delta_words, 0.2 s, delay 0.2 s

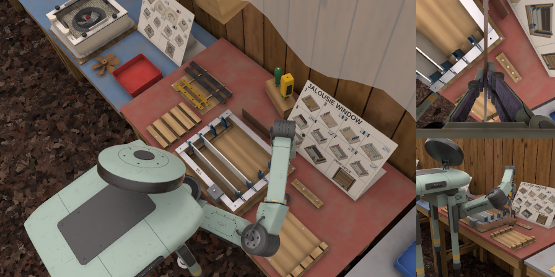R 116 1351 699, 1 100 0, 100 -1 -1, 4. Base. Camera 1520, -11 85 52, 99 12 0

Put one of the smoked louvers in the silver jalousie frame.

R left 84 up 2 away 66 ccw 18 tipleft 1 close 4 B500500500
